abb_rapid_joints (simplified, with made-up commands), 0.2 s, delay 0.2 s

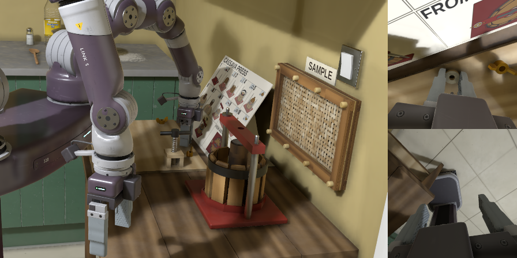R joints -7 -3 51 113 0 19 7, 311 -158 142, 0 0 -100, 0 -100 0, 94. L joints 70 57 24 63 0 37 -70, 223 647 26, -1 0 -100, 1 -100 0, 26. Torso joints 749. Base. Camera 630 -905 624, -23 92 -33, 96 26 7
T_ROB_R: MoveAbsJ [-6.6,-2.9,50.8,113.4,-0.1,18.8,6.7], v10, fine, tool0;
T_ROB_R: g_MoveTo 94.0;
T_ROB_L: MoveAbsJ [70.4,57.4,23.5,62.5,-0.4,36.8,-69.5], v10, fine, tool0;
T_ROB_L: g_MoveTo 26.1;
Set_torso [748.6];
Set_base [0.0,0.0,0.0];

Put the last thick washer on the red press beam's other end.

T_ROB_R: MoveAbsJ [-6.5,-2.9,50.8,113.3,0.0,18.8,6.5], v10, fine, tool0;
T_ROB_L: MoveAbsJ [67.3,45.4,25.3,71.5,-0.5,37.9,-69.7], v300, fine, tool0;
T_ROB_L: g_MoveTo 0.0;
Set_base [0.1,-0.2,0.0];
